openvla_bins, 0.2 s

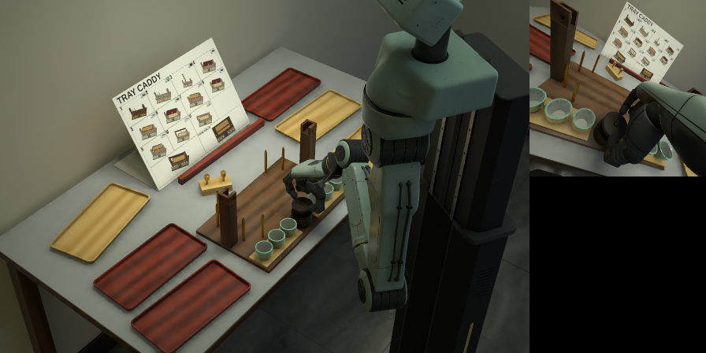R 105 74 2128, -6 79 61, -68 -48 55, 30, tips 22 23 131, 21 90 133, 8 54 76, -13 52 68. Base. Camera 1524, 0 -76 -65

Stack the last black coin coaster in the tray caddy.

128 135 134 128 128 128 33 128 128 128 128 128 128 128 128 128 128 128 128 128 128 128
